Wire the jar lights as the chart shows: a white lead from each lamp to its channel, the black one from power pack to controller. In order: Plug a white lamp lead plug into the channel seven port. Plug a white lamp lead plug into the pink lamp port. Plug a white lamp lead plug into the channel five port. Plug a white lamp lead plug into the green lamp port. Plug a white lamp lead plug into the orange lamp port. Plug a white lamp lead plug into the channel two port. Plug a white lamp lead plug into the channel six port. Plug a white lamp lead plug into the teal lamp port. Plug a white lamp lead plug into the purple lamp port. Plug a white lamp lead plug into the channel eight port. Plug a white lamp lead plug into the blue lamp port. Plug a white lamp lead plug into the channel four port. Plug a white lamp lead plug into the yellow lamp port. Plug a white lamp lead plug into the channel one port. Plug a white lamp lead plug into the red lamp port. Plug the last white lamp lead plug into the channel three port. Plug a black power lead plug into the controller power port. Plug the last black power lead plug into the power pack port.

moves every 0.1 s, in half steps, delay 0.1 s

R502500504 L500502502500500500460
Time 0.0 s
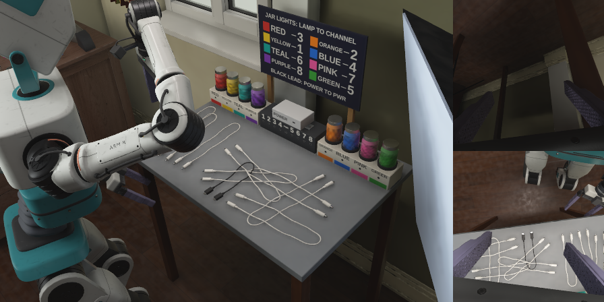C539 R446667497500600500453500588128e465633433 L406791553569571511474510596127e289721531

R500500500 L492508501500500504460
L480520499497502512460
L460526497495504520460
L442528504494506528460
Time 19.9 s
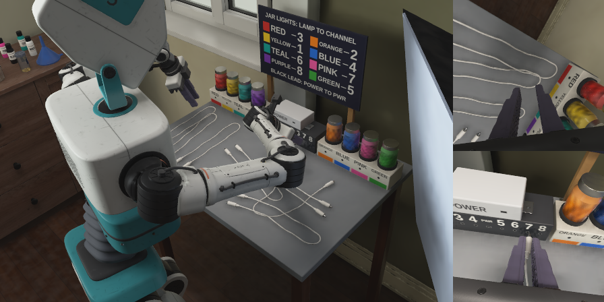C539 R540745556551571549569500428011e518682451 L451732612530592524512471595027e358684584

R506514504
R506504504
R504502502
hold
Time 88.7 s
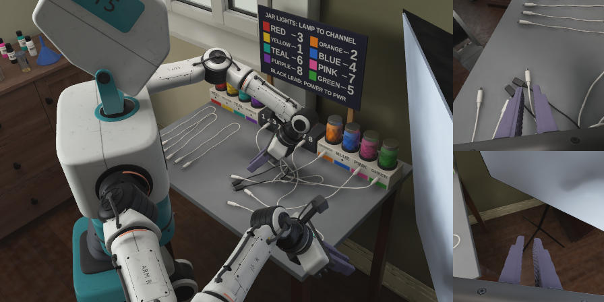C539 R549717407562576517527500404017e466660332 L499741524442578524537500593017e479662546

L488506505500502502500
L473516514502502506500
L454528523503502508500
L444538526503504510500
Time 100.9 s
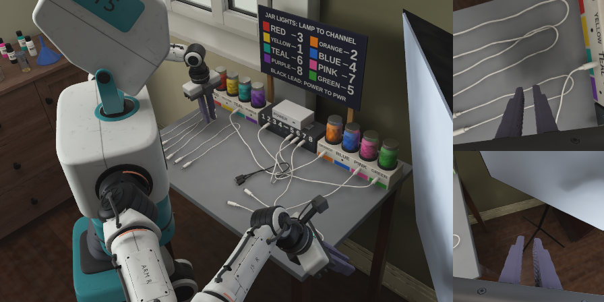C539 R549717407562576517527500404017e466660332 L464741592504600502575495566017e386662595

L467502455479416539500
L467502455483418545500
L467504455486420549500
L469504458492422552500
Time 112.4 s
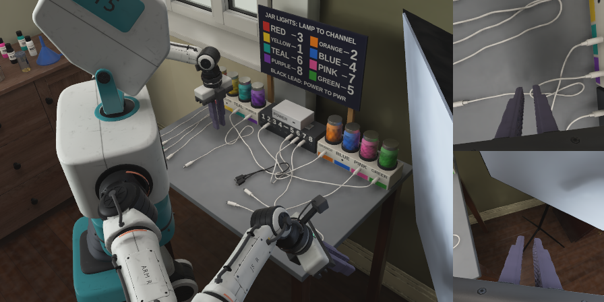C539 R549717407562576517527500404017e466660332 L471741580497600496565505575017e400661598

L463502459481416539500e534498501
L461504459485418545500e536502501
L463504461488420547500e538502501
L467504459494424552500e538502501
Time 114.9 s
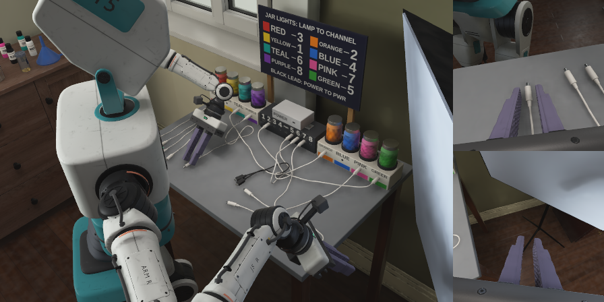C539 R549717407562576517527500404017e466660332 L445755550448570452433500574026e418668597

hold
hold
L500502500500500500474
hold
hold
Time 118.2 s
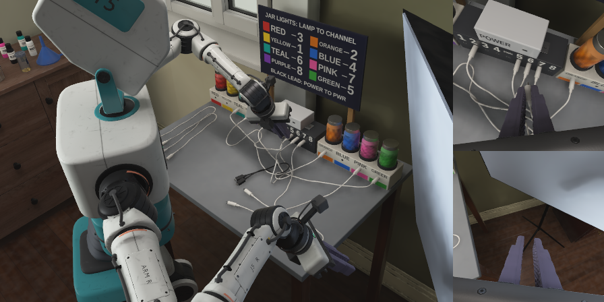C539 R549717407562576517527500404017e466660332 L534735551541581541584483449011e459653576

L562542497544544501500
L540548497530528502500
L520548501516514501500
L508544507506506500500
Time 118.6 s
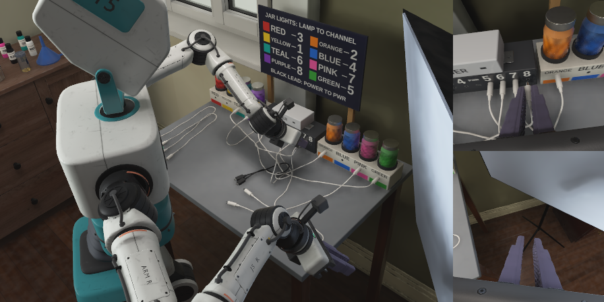C539 R549717407562576517527500404017e466660332 L544745550551571549570500428011e468659567

L506528506
L506512506
L504504506
L502502504
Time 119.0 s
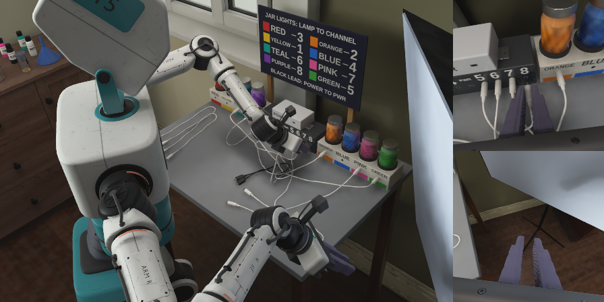C539 R549717407562576517527500404017e466660332 L545748551551571549569500427011e468661566

hold
hold
L504500504500500498500
L507498509500502498500
L509498511
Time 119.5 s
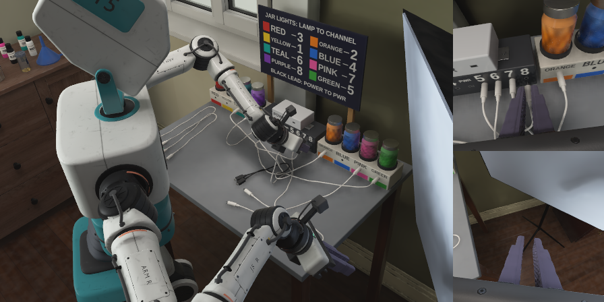C539 R549717407562576517527500404017e466660332 L546748552552570549569500427011e468661567

L509498511
L511498511502500498500
L515496517
L518494523504498496500
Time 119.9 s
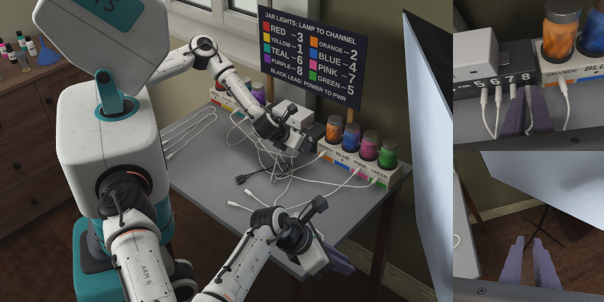C539 R549717406562576517527500404017e466660332 L547748554552570549568500427011e468661567

L522492528
L522492528
L518490523
hold
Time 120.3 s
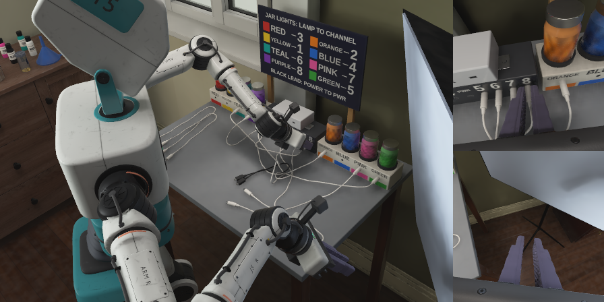C539 R548717406562576517527500404017e466660332 L548748555551571548568500427010e468661567

L518492521
L511494515504498494500
L506498506502500496500
L500500500500500498500
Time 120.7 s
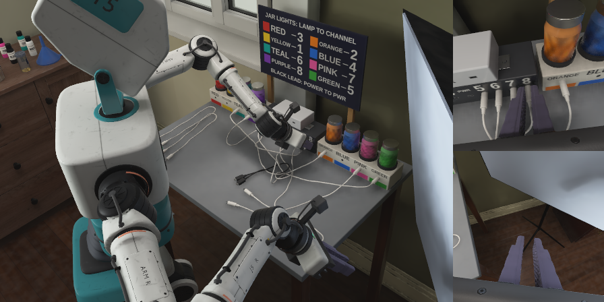C539 R548717406562576517527500404017e466660332 L548748555551571548568500427010e468661567

L496502496
hold
L496502496
hold
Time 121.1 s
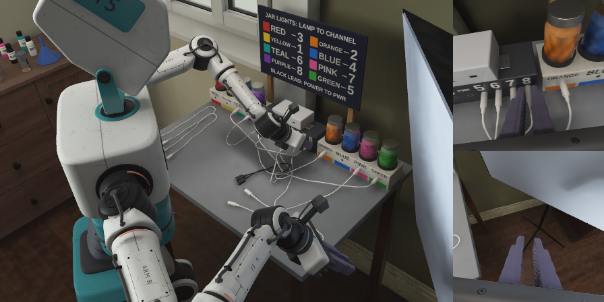C539 R549717407562576517527500404017e466660332 L548748555552570549569500427010e468661567

hold
L496502496498502502510
L496502496498502502506
L496502494500500502500
Le504494494
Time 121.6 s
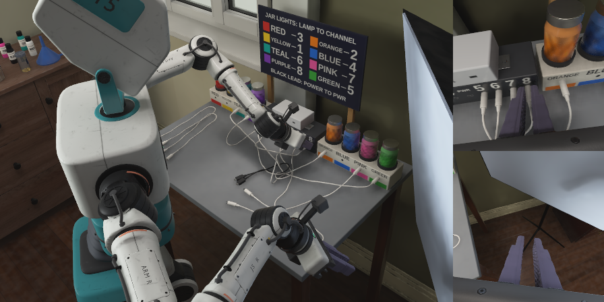C539 R549717407562576517527500404017e466660332 L548748555552570548568500427017e468661567

hold
hold
L498498498
L492490493
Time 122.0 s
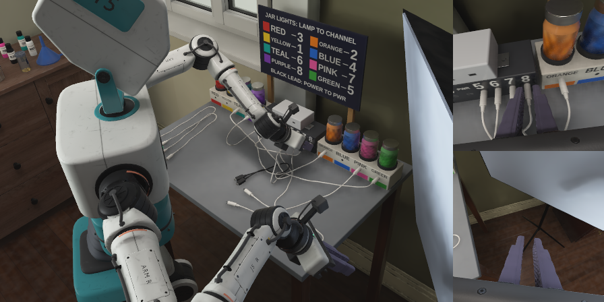C539 R549717407562576517527500404017e466660332 L548748554552570548568500427016e468661567

L483478487
L474466476
L466464465496490502500
L461472459490476503500
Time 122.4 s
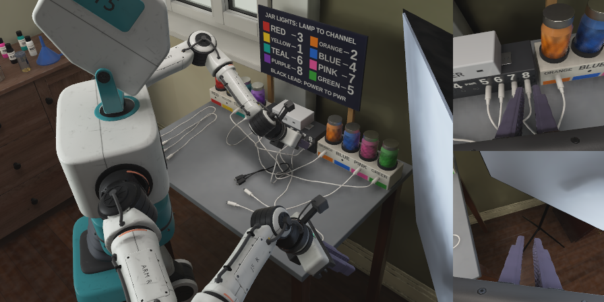C539 R549717407562576517527500404017e466660332 L543743550552571548569499427016e467658568

L454480444483456507500
L439486425477432508500e541508437
L425492406477414508500e548518415
L417496396483406509500e547528405
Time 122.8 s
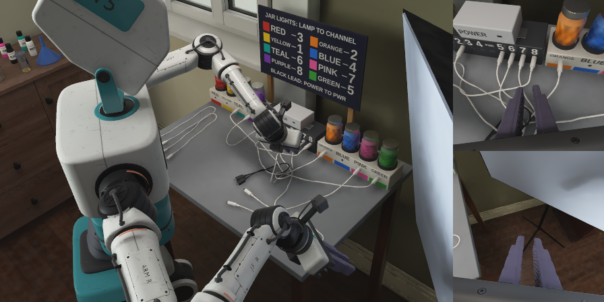C539 R549717407562576517527500404017e466660332 L530738533522581554595494469016e475658556

L414504393491402511500e544520389
Re500502502 L414510393499402512500e535498374
L423510400507410509500e525500383
L436510413514424507500e511524401
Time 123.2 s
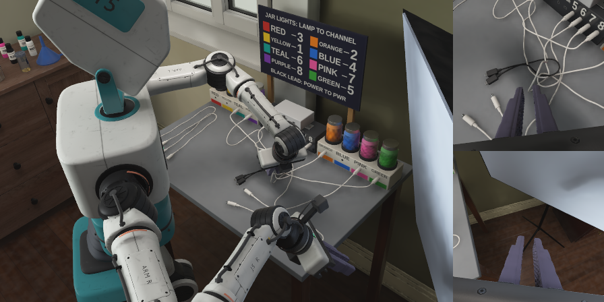C539 R549717407562576517527500404017e466660332 L512740510477582552592500540016e483660530

L453512436512446507500
L473508464506470504500
L487504485502486500500
hold
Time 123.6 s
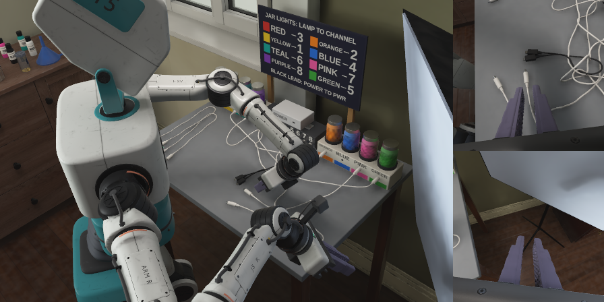C539 R549717407562576517527500404017e466660332 L505741501460578548577500563016e483665521

L500500500500500500500
hold
hold
L498504504500500500510
L491510511
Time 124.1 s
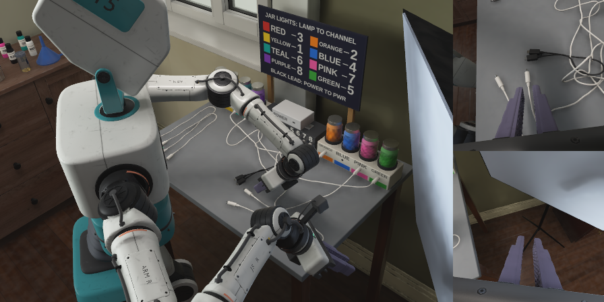C539 R549717407562576517527500404017e466660332 L504742501460578548577500564016e483666521

L480522523500502500500
L471536534
L469544540500502500500
L469546538500504502500
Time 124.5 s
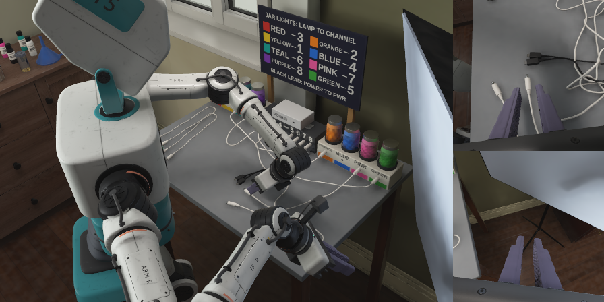C539 R549717407562576517527500404017e466660332 L500748506460578549577500563026e483667527

L478540526e497512520
L487530515
L496516504
L500508500
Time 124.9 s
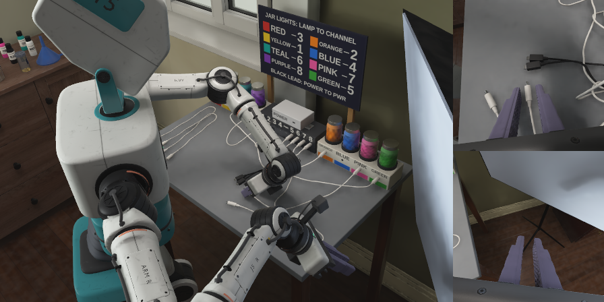C539 R549717407562576517527500404017e466660332 L495756511460577550578500562026e482671532

hold
hold
L500502500498500500474
hold
hold
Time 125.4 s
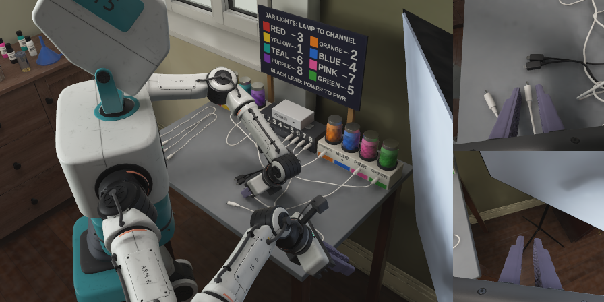C539 R549717407562576517527500404017e466660332 L495756511460577549578500562026e482671533

hold
L500504500500500500500
L498502498
L498498498
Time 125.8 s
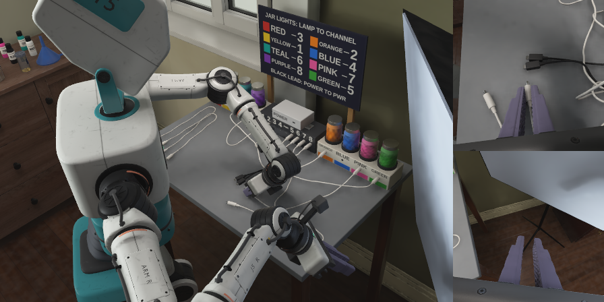C539 R549717407562576517527500404017e466660332 L496756511461577550578500562011e482671532

L498492498
L500476500
L502456500
L510448503498506500500e504448502
